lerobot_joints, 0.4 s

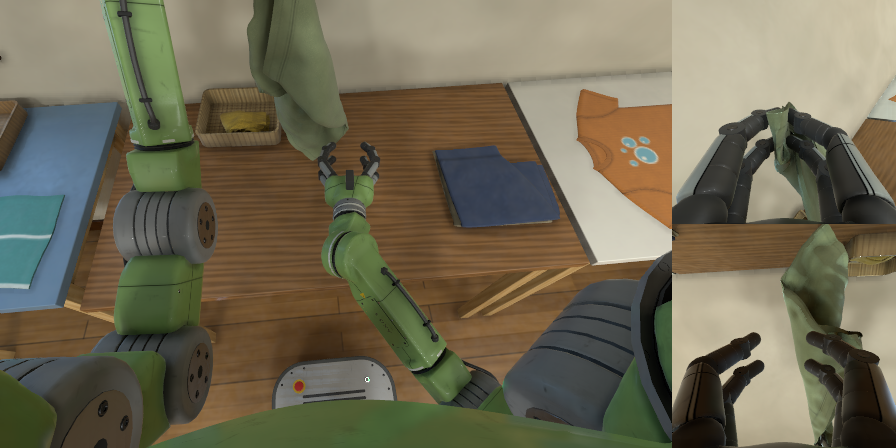R joints -34 -23 22 111 108 57 128, 547 -71 260, 98 -10 -17, 10 100 0, 50, tips 18 -33 147, 18 33 146, -18 32 147, -18 -33 147. L joints -3 19 70 54 57 -73 58, 727 34 640, 82 -57 -6, -51 -69 -51, 0, tips 18 7 148, 18 -8 148, -18 -7 148, -18 9 148. Torso joints 775. Base. Head -5 62. Camera 98 -6 802, 47 -4 -88, -9 -100 0
{"right_j1.pos": -34.5, "right_j2.pos": -23.2, "right_j3.pos": 21.7, "right_j4.pos": 110.8, "right_j5.pos": 107.5, "right_j6.pos": 57.1, "right_j7.pos": 128.2, "right_grip.pos": 40, "right_thumb_x.pos": 18.5, "right_thumb_y.pos": -33.2, "right_thumb_z.pos": 146.7, "right_index_x.pos": 18.4, "right_index_y.pos": 32.7, "right_index_z.pos": 146.4, "right_middle_x.pos": -18.4, "right_middle_y.pos": 32.5, "right_middle_z.pos": 146.6, "right_ring_x.pos": -18.4, "right_ring_y.pos": -32.6, "right_ring_z.pos": 146.7, "left_j1.pos": -2.9, "left_j2.pos": 19.4, "left_j3.pos": 69.6, "left_j4.pos": 53.7, "left_j5.pos": 56.7, "left_j6.pos": -72.8, "left_j7.pos": 58.4, "left_grip.pos": 0, "left_thumb_x.pos": 17.7, "left_thumb_y.pos": 6.6, "left_thumb_z.pos": 148.0, "left_index_x.pos": 18.4, "left_index_y.pos": -8.1, "left_index_z.pos": 147.6, "left_middle_x.pos": -18.4, "left_middle_y.pos": -7.2, "left_middle_z.pos": 148.2, "left_ring_x.pos": -18.4, "left_ring_y.pos": 9.0, "left_ring_z.pos": 147.6, "t1.pos": 774.7, "forward.pos": 0.0, "left.pos": 0.0, "turn_left.pos": 0.0, "pan.pos": -5.1, "tilt.pos": 62.0}

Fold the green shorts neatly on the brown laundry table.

{"right_j1.pos": -34.5, "right_j2.pos": -23.3, "right_j3.pos": 21.7, "right_j4.pos": 110.9, "right_j5.pos": 107.5, "right_j6.pos": 57.1, "right_j7.pos": 128.2, "right_grip.pos": 40, "right_thumb_x.pos": 18.5, "right_thumb_y.pos": -33.4, "right_thumb_z.pos": 147.0, "right_index_x.pos": 18.4, "right_index_y.pos": 33.0, "right_index_z.pos": 146.5, "right_middle_x.pos": -18.4, "right_middle_y.pos": 32.8, "right_middle_z.pos": 146.7, "right_ring_x.pos": -18.4, "right_ring_y.pos": -32.9, "right_ring_z.pos": 146.7, "left_j1.pos": -2.2, "left_j2.pos": 20.3, "left_j3.pos": 68.5, "left_j4.pos": 54.1, "left_j5.pos": 58.1, "left_j6.pos": -74.0, "left_j7.pos": 52.2, "left_grip.pos": 0, "left_thumb_x.pos": 18.1, "left_thumb_y.pos": -25.0, "left_thumb_z.pos": 128.1, "left_index_x.pos": 18.4, "left_index_y.pos": 33.9, "left_index_z.pos": 117.6, "left_middle_x.pos": -18.4, "left_middle_y.pos": 35.4, "left_middle_z.pos": 116.7, "left_ring_x.pos": -18.4, "left_ring_y.pos": -33.0, "left_ring_z.pos": 118.2, "t1.pos": 774.7, "forward.pos": -0.2, "left.pos": 0.1, "turn_left.pos": 0.0, "pan.pos": -5.1, "tilt.pos": 62.0}
